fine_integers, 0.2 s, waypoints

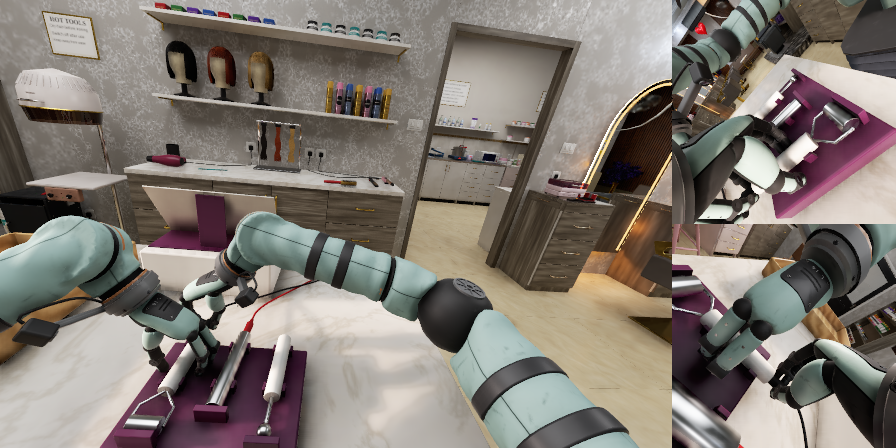R 624 22 937, 4 -1 -100, 36 93 0, 7, tips 10 30 104, 19 49 105, 4 49 105. L 554 48 932, 0 0 -100, 27 96 0, 38, tips 13 -14 104, 20 -65 105, 5 -65 105. Base. Camera 235 -35 1281, 86 -37 -36, -36 -93 10
62380,2194,93656,5761,30488,-47,660,967,2954,10405,1898,4865,10485,396,4882,10541,55390,4825,93189,4281,31115,-9,3799,1290,-1426,10440,1993,-6486,10524,507,-6486,10511,0,0,0

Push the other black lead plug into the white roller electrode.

62004,2408,93602,5682,30554,-44,0,1734,5912,8938,1705,3429,9838,404,3414,9765,55467,4833,93096,4286,31116,-40,4132,764,-1327,10436,1896,-6577,10521,507,-6874,10607,13,10,0
